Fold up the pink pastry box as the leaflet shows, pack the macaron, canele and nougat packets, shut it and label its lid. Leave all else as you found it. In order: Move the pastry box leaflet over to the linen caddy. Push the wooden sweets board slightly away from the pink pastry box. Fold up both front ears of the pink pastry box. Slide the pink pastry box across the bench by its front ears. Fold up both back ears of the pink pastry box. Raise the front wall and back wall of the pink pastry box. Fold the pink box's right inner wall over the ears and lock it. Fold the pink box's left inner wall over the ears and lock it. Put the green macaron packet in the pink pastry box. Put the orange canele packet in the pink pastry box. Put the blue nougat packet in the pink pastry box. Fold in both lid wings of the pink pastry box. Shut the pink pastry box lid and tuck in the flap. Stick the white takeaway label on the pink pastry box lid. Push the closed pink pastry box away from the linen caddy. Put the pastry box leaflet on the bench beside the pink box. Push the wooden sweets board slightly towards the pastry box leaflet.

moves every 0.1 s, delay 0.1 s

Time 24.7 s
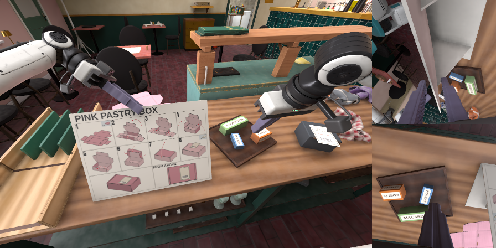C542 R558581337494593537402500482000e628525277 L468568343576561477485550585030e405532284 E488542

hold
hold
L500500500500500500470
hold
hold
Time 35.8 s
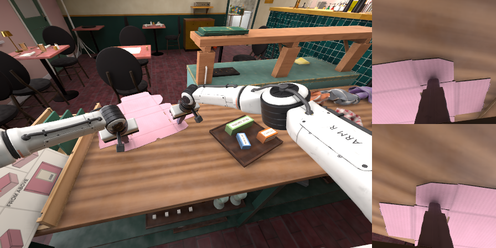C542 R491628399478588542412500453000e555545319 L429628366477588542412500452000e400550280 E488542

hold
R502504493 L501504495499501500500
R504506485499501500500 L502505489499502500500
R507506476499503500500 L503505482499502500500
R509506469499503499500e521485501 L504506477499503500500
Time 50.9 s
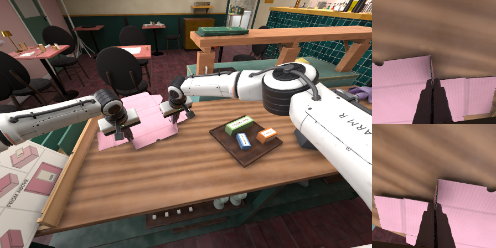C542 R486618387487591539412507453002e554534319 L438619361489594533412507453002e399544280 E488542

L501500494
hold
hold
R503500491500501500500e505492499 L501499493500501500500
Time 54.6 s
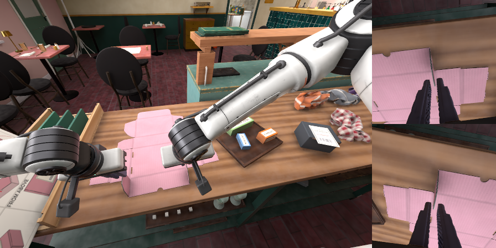C542 R501609325498591541402507479013e566511314 L447609313499594535402507479013e379538260 E488542

R519500516497500502500 L477500508499500502500
R536501530495500503500e555503491 L456501515499500504500
R544503536495501504500e560506486 L447504518499500505500
R544505537496501503500e554513485 L447508518499500504500
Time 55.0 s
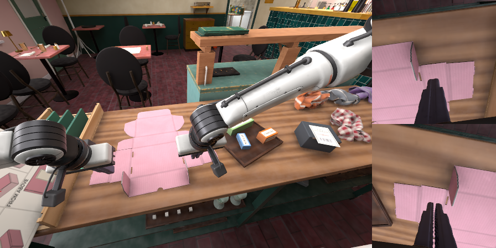C542 R511609333495593536402503479000e578511312 L434609317496594534402503479000e375538255 E488542

R542511538e546524488 L448512519
R541518539499500500500 L450517519
R538522538e526524492 L454522518e496504487
R533525534e519527495 L461526515
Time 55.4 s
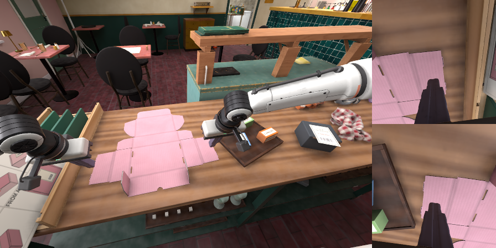C542 R530615350493594533402499479000e599520307 L412615326494594533402501479000e371539246 E488542

R519532522e506523501 L477530510
R506535509 L493532505
R496522501 L503521502
R493506499 L507506502
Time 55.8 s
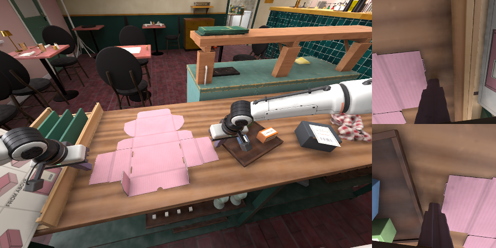C542 R537628358493594533402500479000e602530306 L404628329493594533402500479000e371543245 E488542

R494494498 L507493501
R496486499 L504486501
R494481499 L505481501
R493480499 L507480501
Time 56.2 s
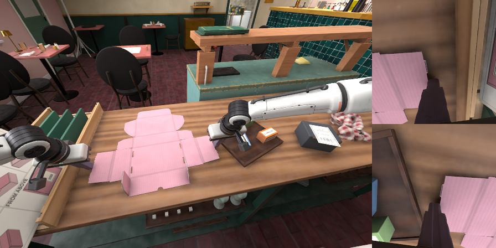C542 R535625358494594534402501480000e601529307 L405625330492594533402500479000e371543246 E488542

R490480498 L510481502
R488480497 L512481503
R485482496e493489502 L515482503
R485486496 L515486503
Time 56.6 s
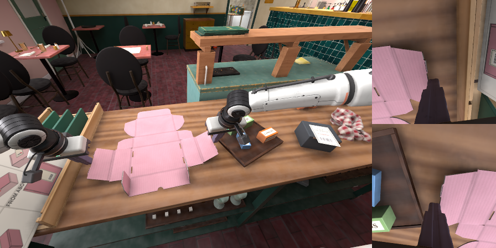C542 R532617357494594534402501480000e601526307 L408617331492594533402499479000e371540247 E488542

R495501499 L505501501
R507517501 L493517498
R511523502 L489523497
R509519502 L492519498
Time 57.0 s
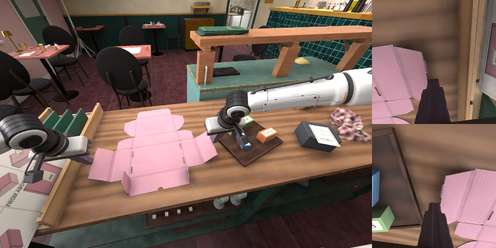C542 R533619357494594534402501480000e600526307 L408619330492594533402499479000e372541247 E488542

R506500502 L493500499e498495496
R503482504 L495482503e499489499
R489481516 L504481519e506493514
R474491529 L512491537
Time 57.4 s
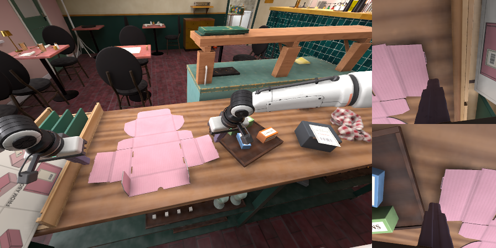C542 R535617359493594534402500479000e602526306 L405617332493594534402500479000e371539246 E488542

R465498536e459500521 L516499548
R464500537e457503519 L517500548
R465499536e457506516 L517499547
R467500533 L516499545
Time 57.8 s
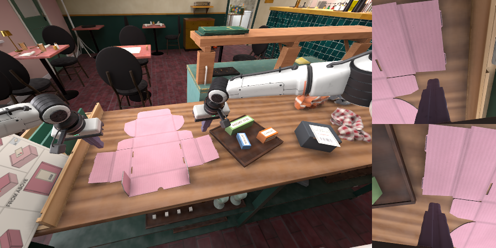C542 R520616374493594533402500479000e587527314 L412616351493594533402500479000e380540262 E488542

R479500522 L510500528
L503500509
L500499500
hold
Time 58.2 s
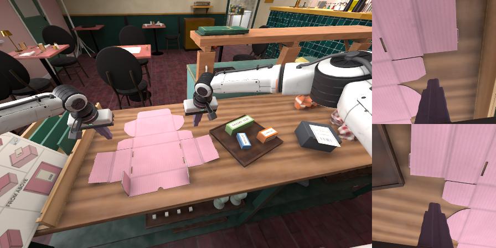C542 R513616382493594533402500479000e575529317 L416616361493594533402500479000e389541272 E488542

hold
hold
R500514500 L501515500
R499528500 L502529499
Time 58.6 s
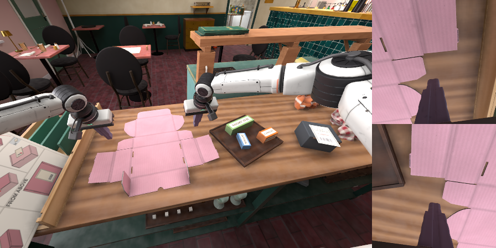C542 R513617382493594534402500479000e575529317 L416616361493594533402500479000e388541272 E488542

R498532499 L503531499
R497523499 L503523501
R495512498 L504513501
R494504499 L505504501
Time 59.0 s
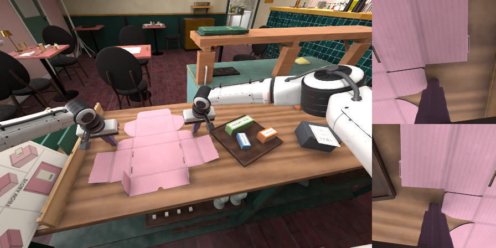C542 R511629381493594534402500479000e573536318 L418628361493594533402500479000e390547273 E488542

L505501500
R497499500 L504499500
R497493500e498493500 L504493500500500500500
R496486499 L505486501
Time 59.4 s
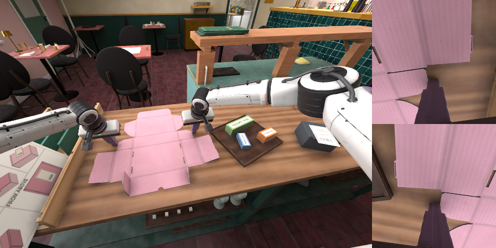C542 R511628381494594534402501480000e572537318 L418628361492594533402499479000e391547273 E488542

R493481498500499501500 L507481502
R492483498 L508482502
R496498499 L504497501
R502513500 L499513499e499503499
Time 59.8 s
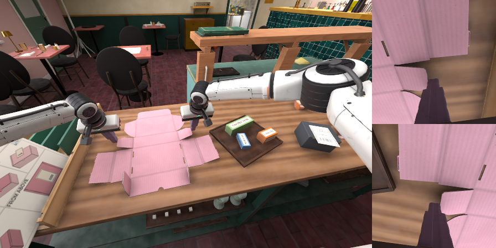C542 R509622381493594534402501479000e572533318 L420622362492594533402499479000e391545274 E488542

R505516501 L496517499
R505510501 L496510499
R504504500 L497503499
R502502500 L498501499
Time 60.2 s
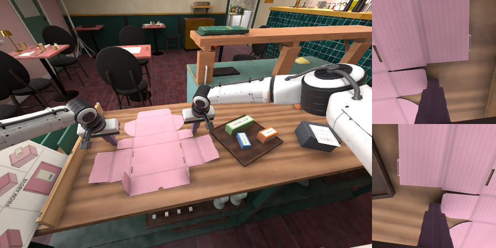C542 R511627382493594534402500479000e573535318 L418627361493594533402500479000e390546273 E488542

hold
hold
R501502500 L501495500
R501504501 L502492501
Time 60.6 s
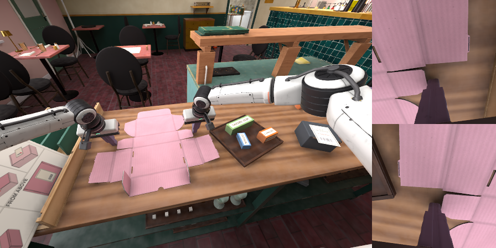C542 R512627382493594534402500479000e573536318 L418627361493594533402500479000e390546273 E488542

L508496502
L514504503
R497500500 L511509502
R494498499e494497501 L503511501
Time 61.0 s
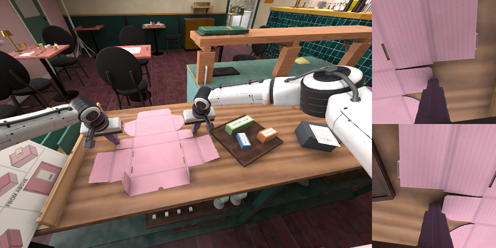C542 R512628382493594533402500479000e573536318 L422626362493594533402500479000e392545274 E488542

R493490498500500502500e499492500 L500508500
R493482498499500504500
R489480498498500508500
R485479497497500512500
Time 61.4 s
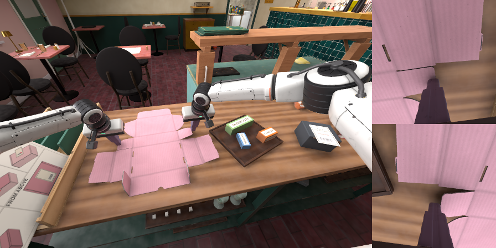C542 R509623381489594533402496479000e573534318 L422627362492594534402500479000e392547275 E488542

R477481495497499512500
R470487494498499510500
R462496492499500504500
R460503491500500498500e465497505
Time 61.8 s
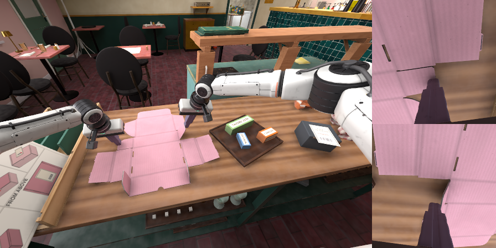C542 R497616379475592530404481479000e573534318 L422627362492594534402500479000e392547275 E488542

R461512492501500497500
R467519494501500498500
R479522496500500498500
R488519498500500498500 L499504499
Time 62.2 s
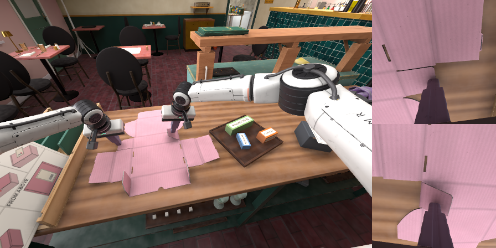C542 R483623376479593530403485479000e559537319 L422628362493594534402500479000e392547275 E488542

R495513499 L498499499
R499508500 L495493499
R500503501501500500500 L489492498
R501502500 L485496497
